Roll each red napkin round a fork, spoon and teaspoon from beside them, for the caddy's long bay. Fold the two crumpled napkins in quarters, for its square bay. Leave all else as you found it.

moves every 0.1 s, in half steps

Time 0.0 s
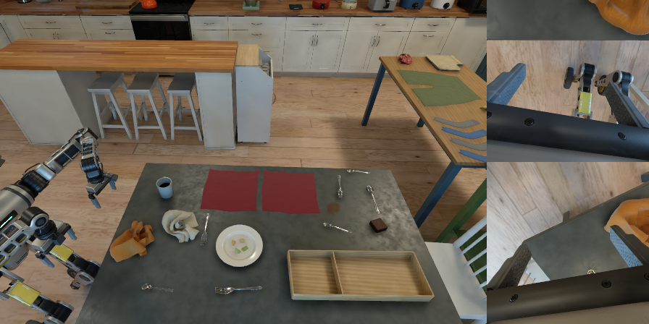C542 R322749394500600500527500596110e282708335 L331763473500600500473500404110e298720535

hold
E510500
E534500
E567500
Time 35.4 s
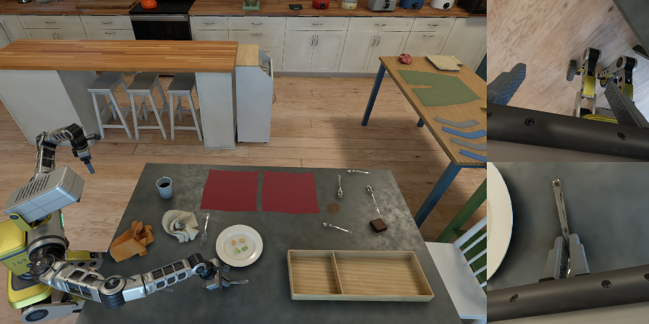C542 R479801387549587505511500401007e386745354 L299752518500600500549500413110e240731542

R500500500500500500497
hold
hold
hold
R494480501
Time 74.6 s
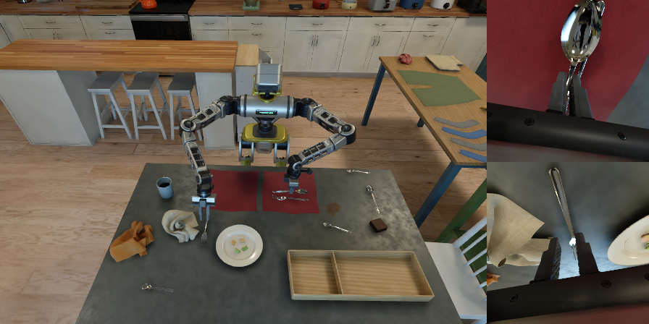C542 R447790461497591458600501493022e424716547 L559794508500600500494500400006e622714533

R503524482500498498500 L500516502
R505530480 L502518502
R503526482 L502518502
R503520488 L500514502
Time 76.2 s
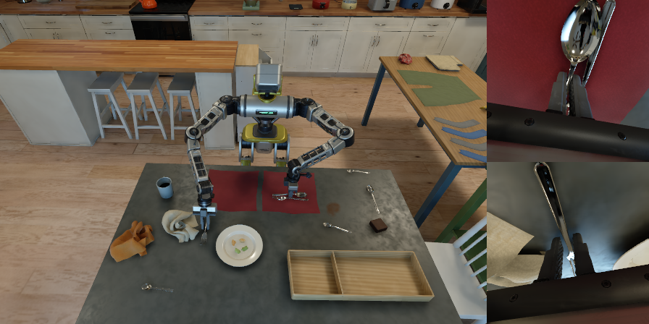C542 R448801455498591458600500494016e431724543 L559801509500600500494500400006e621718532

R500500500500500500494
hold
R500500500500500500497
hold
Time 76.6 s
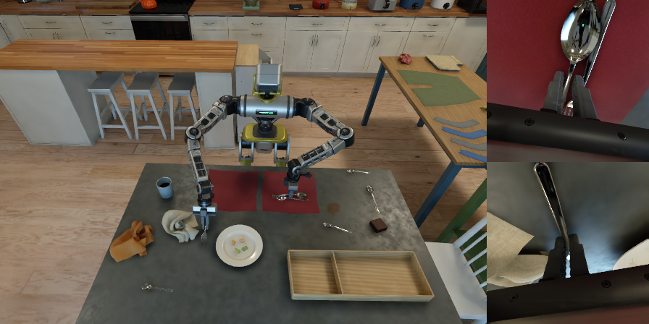C542 R448801455498591458600500494007e431724543 L559801509500600500494500400014e621718532

hold
hold
R500500500500500500497
hold
hold
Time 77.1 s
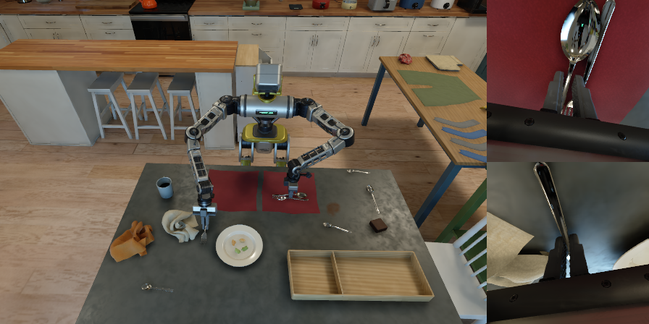C542 R448801455498591458600500494006e431724543 L559801509500600500494500400014e621718532

R500482500 L502484500
R502460502 L504466498
R506442508 L507450492498508498500
R509436513 L513442487498518496500e506464506
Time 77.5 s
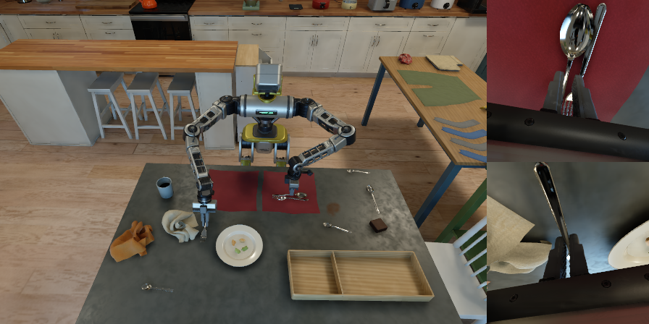C542 R448794456498591458600500494006e428720544 L560795508500600500491500400014e623715533

R511444515 L515450485500528496500e502466504
R511458515 L517462483502534496500
R511470517 L519470481502536494500
R513472517 L521474481500536494500
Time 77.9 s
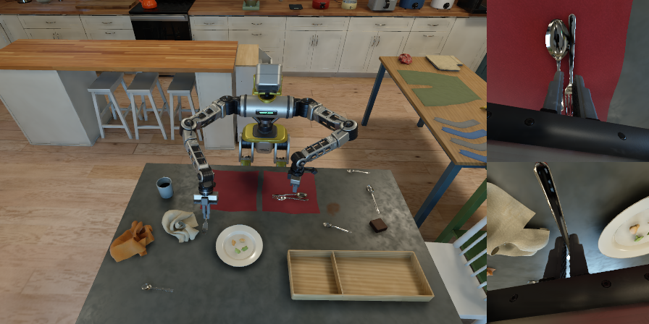C542 R450785459498591458600500494006e425714547 L563786504503600500471500404014e624709534

R513478519 L521478481500536496500
R513480517500502500500 L519480479500536496500
R511484517500506500500 L519482479502536494500
R509486519500510500500 L521484481502538494500
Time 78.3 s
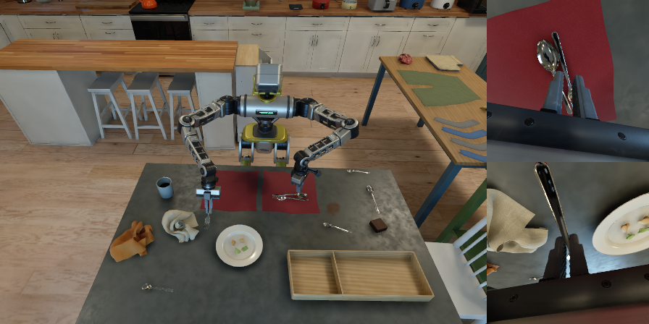C542 R453779464497590457600500492006e423711549 L568781499507600498443502418014e625708535

R511488519500512500500 L521488481502538494500
R511490519500514500500 L521490479502536494500e498490500
R511492519500516500500 L521490479502536494500
R511492519500516500500 L521490481502536494500
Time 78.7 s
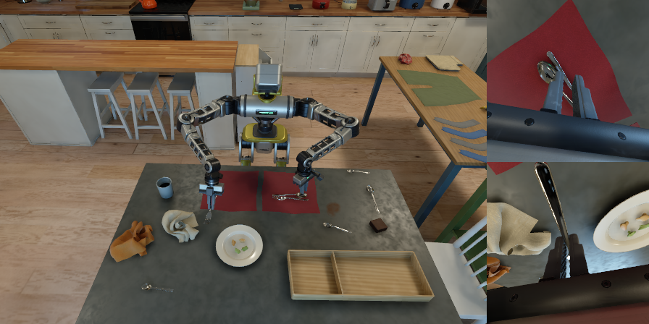C542 R456777468492590458598500482006e422708549 L573778495511599497422506437014e625706535

R513494519500516500500 L521492481504536494500
R513494519502516500500 L521494479504536494500
R511496519502516500500 L519494479504536494500
R511496519500518500500e506486498 L521494479504536494500
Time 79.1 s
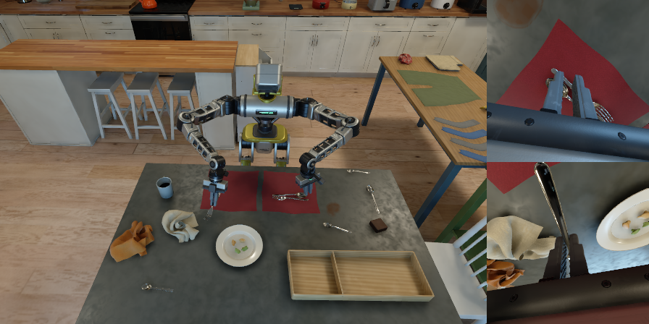C542 R459776472487591460595500469006e423707549 L577777490514599496409512461014e625706535

R511500519500518500500 L521496479504536494500
R513500519500518500500 L521498479504536494500
R511500521500520500500 L521498481506536494500e496494498
R511500519500520500500 L521498481506538494500e496492498
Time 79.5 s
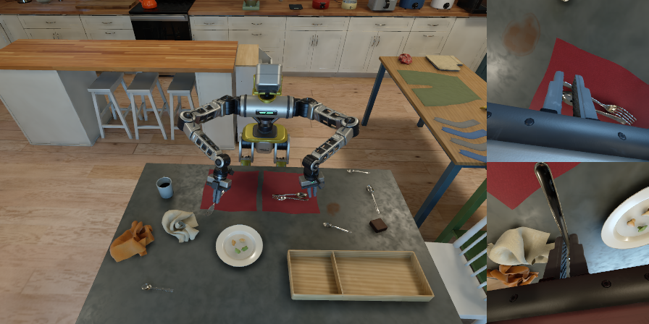C542 R461776477481591462590500456006e424705548 L582776486518598495402517488014e625705535

R511502519500520500500 L521498479506536494500
R511502519500518500500 L519500481506534494500
R507502514500510500500 L511500489502520496500
L504500496500506498500
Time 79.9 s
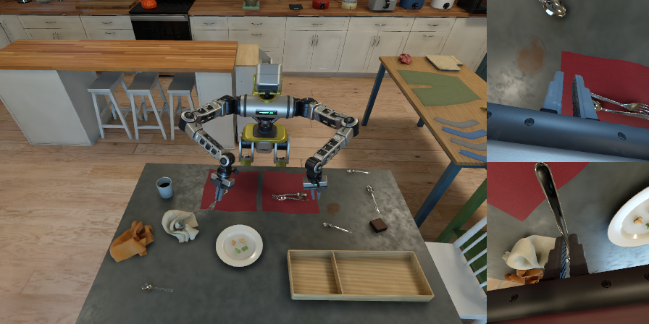C542 R463776480477590464584500445006e426704547 L586776482520598494403521511014e624705535

hold
hold
R504502508502510500500 L509500491502516498500
R509502517500518500500 L517500483506530494500
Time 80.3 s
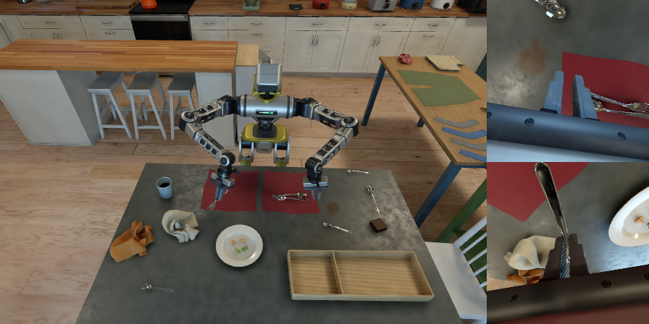C542 R464776481476591466582500443006e426704547 L586776481521598494404522517014e624705535

R513504521500520500500 L521502479508534494500
R511504521500522500500 L521502481508536494500
R511506519500522500500 L521502481508536494500
R511506519500522500500 L521504481507536492500
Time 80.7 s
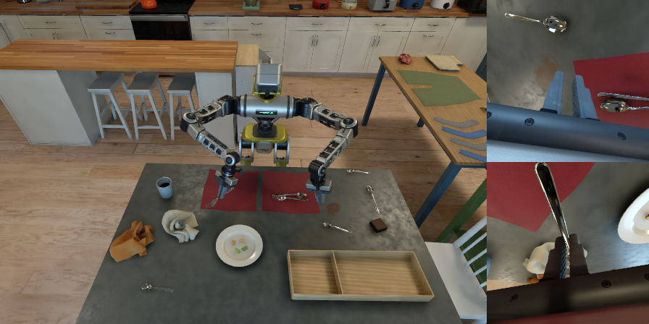C542 R466777485471591469573500431006e429705545 L590776477524597493412524540014e623706534

R511506521500522500500 L521506479507536492500
R511506521500522500500 L519506479508536494500e492500494
R513508521500522500500 L519504481508534494500e492498494
R511508521500522500500 L521504481507534492500e492500494
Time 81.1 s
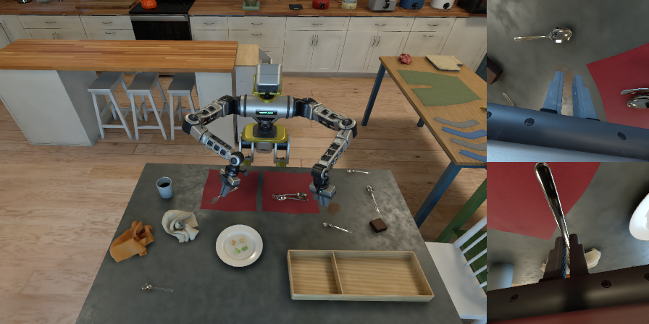C542 R469779490466591475558500419006e431705543 L595777472527596492429526566014e622707533

R511508521500522500500 L521506481509536491500
R511510519502522500500 L519508481509536491500
R511510519500522500500 L519508481510534493500
R511512519500522500500 L521508481510534493500
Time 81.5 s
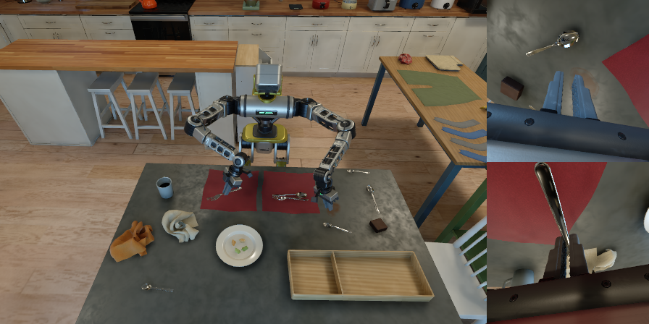C542 R471780494463591481546500411006e434707541 L599779468531595491449524582014e620708532

R511512521500522500500 L519510481509534491500
R511512519500522500500 L519512481511534491500
R511514519500522500500 L519512481511534491500
R511514519500524500500 L519512481511536491500
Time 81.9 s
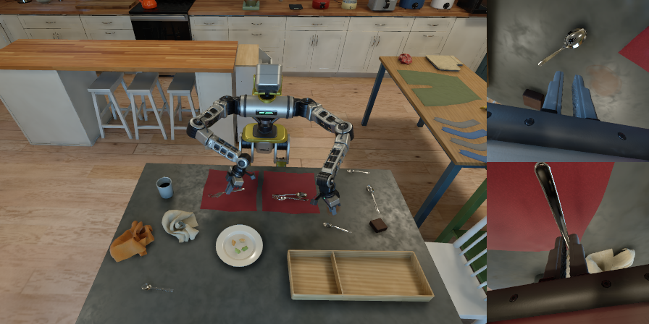C542 R474783499460591487530500405006e437709539 L603781464534594491473519594014e617710530

R511516519500524500500 L519514483511536491500
R511518519500522500500 L517516483511534491500
R509518519500522500500 L515518483511534491500e483506491
R509520517500524500500 L515520483511534491500
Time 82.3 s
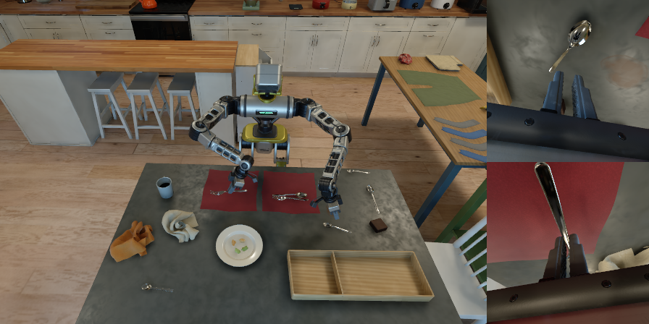C542 R476787503458591496510500400006e440712537 L608785460538592489504510599014e615712528

R509524515502522500500 L515520483511532491500
R509526513502520500500 L515526487513530491500
R507528512500514500500 L509530491510522495500
R504526508498508500500 L506530494504512498500
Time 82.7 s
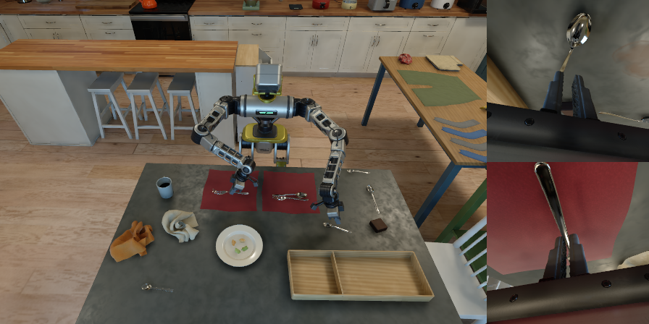C542 R478793507458591502495500400006e442716536 L611791456540591489525501597014e611716527

R502516504 L504518498
hold
L500500500
hold
L500502500500500500514
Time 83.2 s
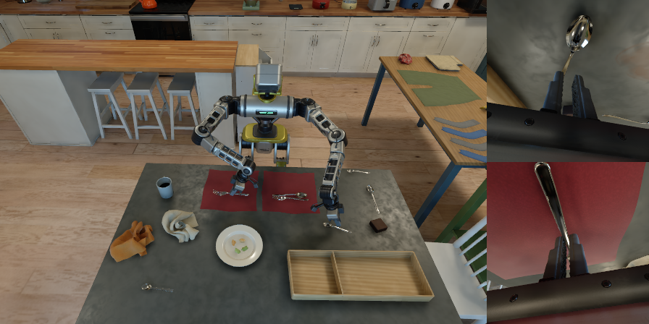C542 R478795507458591502494500400006e442717536 L611793456541591488527500596014e611718527

R500504500 L500506498500502500500
R500508500 L500512496
R500510500 L500514494500504500500
R500508500 L500514494
